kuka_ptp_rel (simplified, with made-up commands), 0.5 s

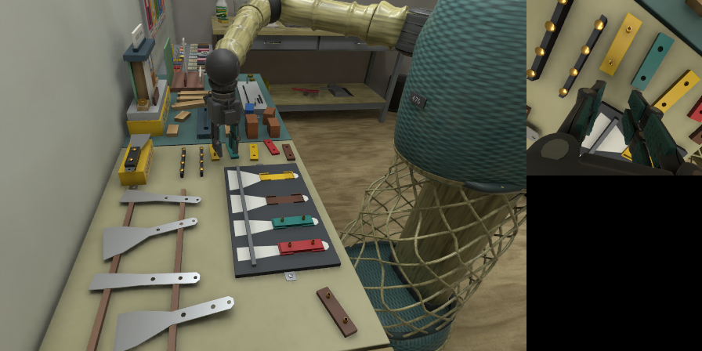R joints 96 44 76 111 90 80 -36, 691 -136 66, 0 0 -100, -98 -22 0, 36. Torso joints 657. Base. Camera 778 635 523, -21 -78 -59, -97 23 4

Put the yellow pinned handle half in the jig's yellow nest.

PTP_REL {A1 -0.15, A2 4.12, A3 -1.59, A4 -3.70, A5 0.09, A6 -1.37, A7 3.32}
